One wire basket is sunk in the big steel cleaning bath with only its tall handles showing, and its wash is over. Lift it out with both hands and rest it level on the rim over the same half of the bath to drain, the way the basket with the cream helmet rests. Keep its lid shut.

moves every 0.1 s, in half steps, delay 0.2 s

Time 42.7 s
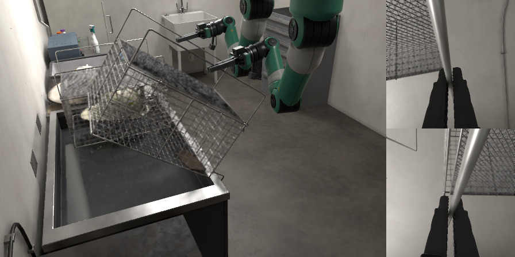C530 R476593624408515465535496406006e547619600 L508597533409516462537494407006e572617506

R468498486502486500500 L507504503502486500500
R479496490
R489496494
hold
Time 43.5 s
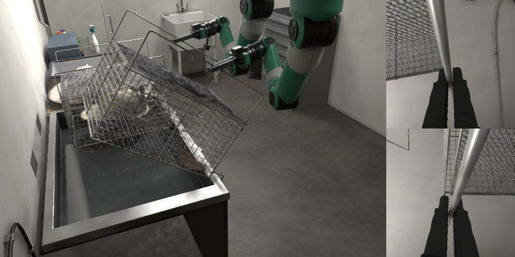C530 R471593622410515459541496409006e544618602 L508597533411516457543493410006e571616509

R389518458513498475500 L404520463511498477500
R388528475509500476500 L396518475509500476500
R386538486507502474500 L388520483507502474500
R386542484509502474500 L381524480507502474500
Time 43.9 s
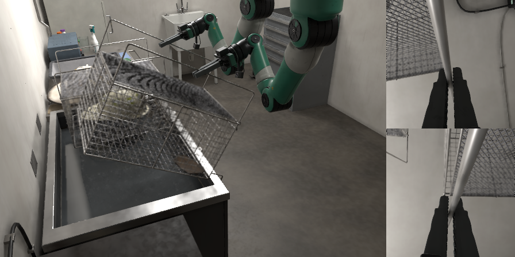C530 R455596615413529461540496408006e536616602 L493600527414529459541493409006e565616508

R389542479511502473500 L382530472509500474500
R391542470511502473500 L386534465509500476500
R394544465511500475500 L390538462511500475500
R396548465511500475500 L394540461511498475500
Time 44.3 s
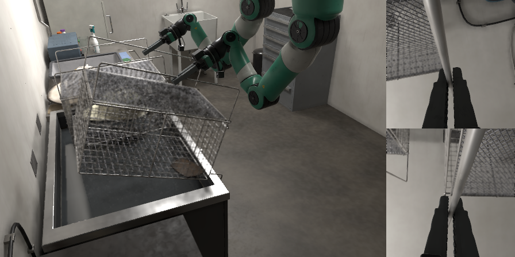C530 R436603612418543464537494407006e524611602 L474605523419544461538490408006e553612508

R396550465511500475500 L396542463511498475500
R401556466511498475500 L398548463509498478500
R403558466511498475500 L402552464509498478500
R414556469511498477500 L411552466510498479500
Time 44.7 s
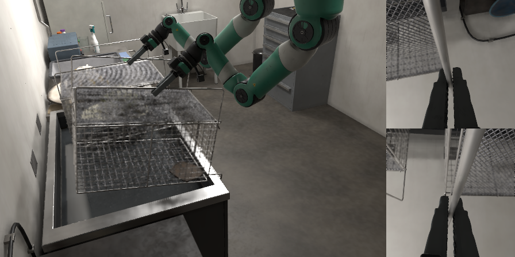C530 R419612607425557467536493407006e512605599 L457613518426558464536489407006e541608506

R423550474510498479500 L422546470510498481500
R440540480509498484500 L438536477507498484500
R454528485506498489500 L451524482506498489500
R472512492505498493500 L469512490
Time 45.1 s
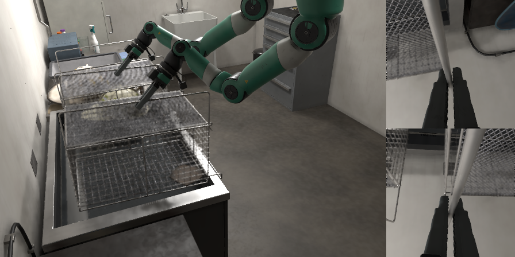C530 R405623602433568470535493407006e500595596 L443622513434568467535489407006e530602503

L483500496
hold
R494492501
hold
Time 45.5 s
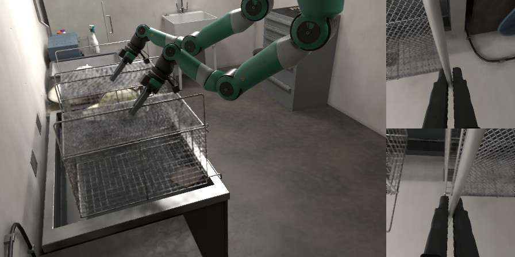C530 R401627600436571471534493406006e495589595 L438626511437571469534489407006e526599501

hold
hold
R492498500500498500534 L492494500500496500534
hold
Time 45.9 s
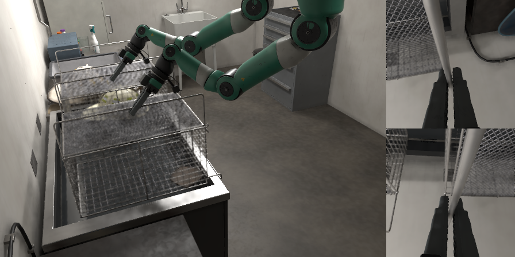C530 R401627600436571471534493406006e495589595 L438626511437571469534489407006e526599501

hold
L502504498500498498500
hold
L502504500
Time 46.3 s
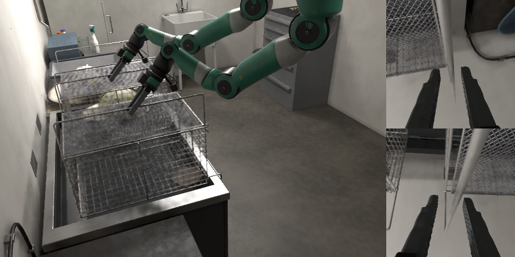C530 R400626600436571471535493407039e495588595 L437625511437571468535489407036e525598502

R509492504 L509494504
R523476511 L523476511
R543454519 L541452522
R559434528 L558432531
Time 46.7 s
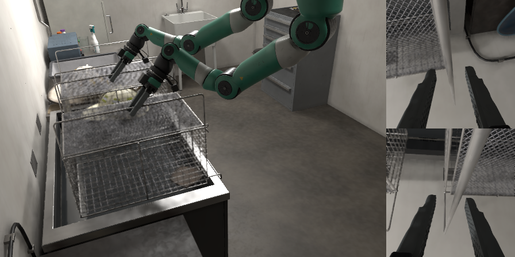C530 R401626600436571471535493407040e495588595 L438625511438571468535489407040e525598502

R566426529 L564426533
R564430529 L562430530
R549446520 L548448522
R529468512
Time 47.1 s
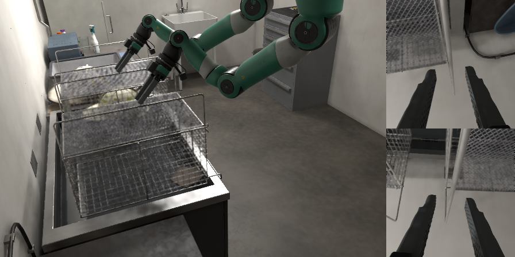C530 R410616604436571471535493407040e499593597 L447615516437571468535489407040e528599505

L511486506
hold
hold
hold
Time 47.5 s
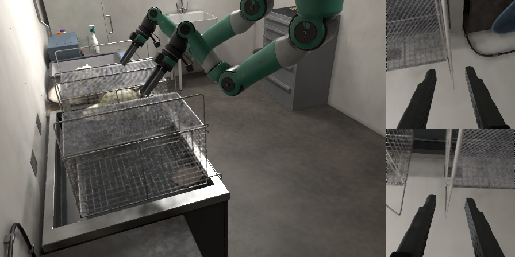C530 R415610606436571471535493407040e501594599 L451609518438571468535489407040e529598508

hold
hold
L502500500
L504500499
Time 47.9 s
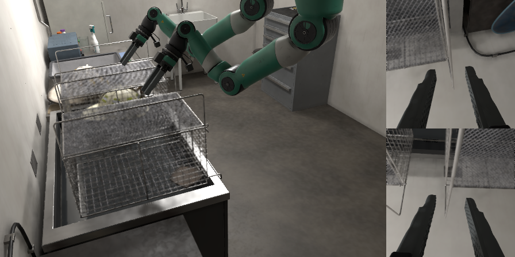C530 R415610606436571471535493407040e501593599 L451609518438571468535489407040e529598508

R500500500
hold
hold
hold
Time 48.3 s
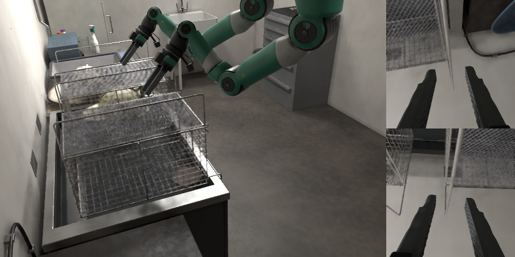C530 R415610606436571471535493407040e501593599 L452609518438571468535489407040e529598508

hold
hold
hold
hold
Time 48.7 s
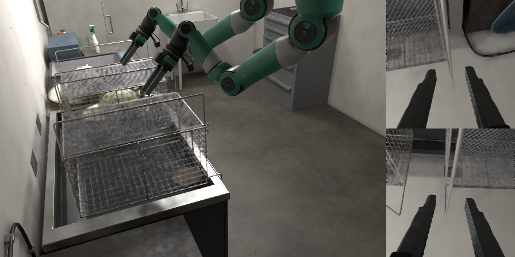C530 R415610606436571471535493407040e501593599 L452609518438571468535489407040e529598508

hold
hold
hold
hold
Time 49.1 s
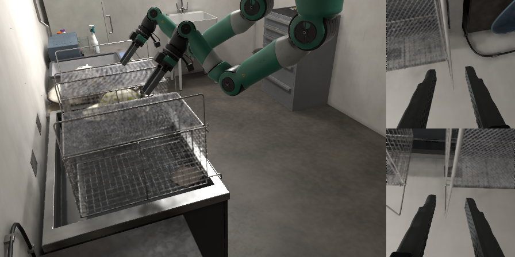C530 R415610606436571471535493407040e501593599 L452609518438571468535489407040e529598508

hold
hold
hold
hold
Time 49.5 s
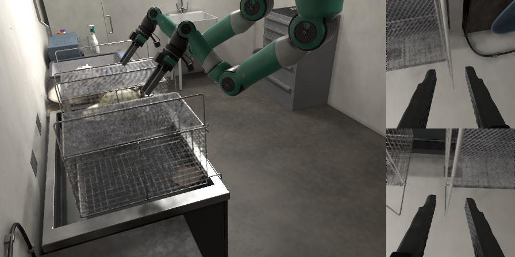C530 R415610606436571471535493407040e501593599 L452609518438571468535489407040e529598508

hold
hold
hold
hold
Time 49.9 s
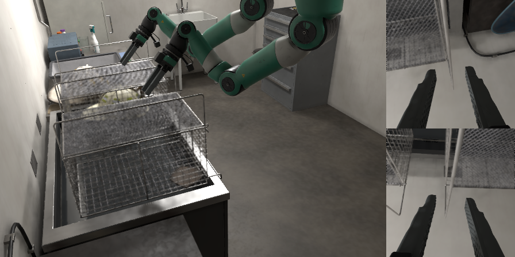C530 R415610606436571471535493407040e501593599 L452609518438571468535489407040e529598508

done
